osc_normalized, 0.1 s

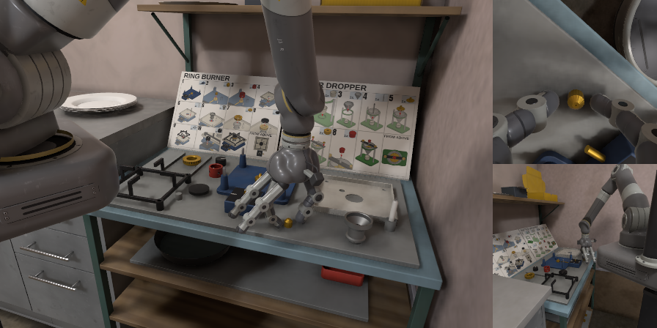R 511 -133 817, 0 0 -100, -92 39 1, 33, tips 0 -29 176, 30 125 157, 0 27 178, -30 125 157. Base. Camera -9 -561 1231, 61 68 -39, 75 -66 2

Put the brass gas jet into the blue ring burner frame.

[0.002, 0.000, -0.003, 0.000, 0.000, 0.000, 0.55, 0.000, 0.000, 0.000, 0.000, 0.000, 0.000, 0.000, 0.000, 0.000, 0.000, 0.000, 0.000, 0.000, 0.000, 0.000]
